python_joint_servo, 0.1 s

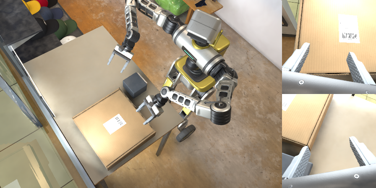R joints 107 78 -107 138 55 -60 -145, 436 -242 217, 69 14 -71, 47 -83 30, 78. L joints 118 31 -125 122 -127 58 98, 487 92 185, 66 -9 -74, -15 -99 0, 74. Torso joints 457. Base. Camera 849 468 1403, -32 -35 -88, -80 59 5
right.servo_j([1.868, 1.358, -1.868, 2.409, 0.952, -1.042, -2.534])
right.gripper.move(0.078)
left.servo_j([2.058, 0.538, -2.180, 2.129, -2.219, 1.015, 1.710])
left.gripper.move(0.074)
torso.move(0.457)
base.move(0.000, 0.000, 0.000)

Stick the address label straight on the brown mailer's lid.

right.servo_j([1.868, 1.357, -1.867, 2.409, 0.952, -1.044, -2.533])
left.servo_j([2.121, 0.703, -2.203, 2.266, -2.224, 1.009, 1.627])
left.gripper.move(0.077)
